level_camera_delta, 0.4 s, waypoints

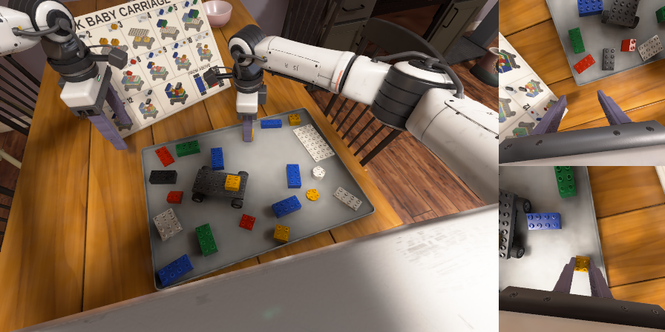R -4 508 447, 0 100 0, 3 0 100, 30. L -315 428 380, 0 100 0, 15 0 -99, 74. Base. Head -14 57. Camera 1290, 0 84 55, 100 0 0

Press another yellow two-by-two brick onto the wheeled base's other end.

R496480494500500500470 B500500500
